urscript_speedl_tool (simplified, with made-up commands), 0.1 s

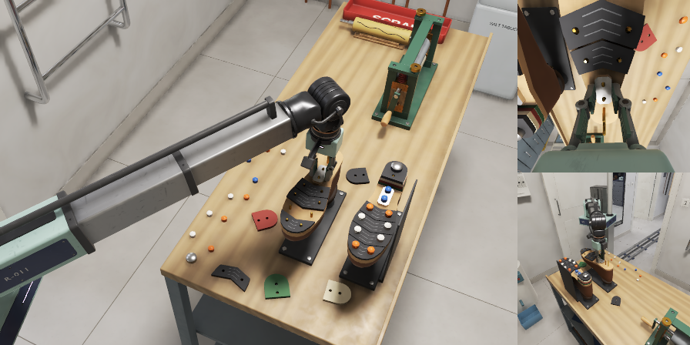R 137 1024 898, 0 100 0, -91 0 42, 25. Base. Camera 1210, -1 75 66, 100 1 0

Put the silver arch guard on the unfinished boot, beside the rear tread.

speedl(in_tool([0.000, 0.000, 0.000, 0.00, 0.00, 0.00]), a=5)
rq_move(81)
set_base([0.000, 0.000, 0.00])
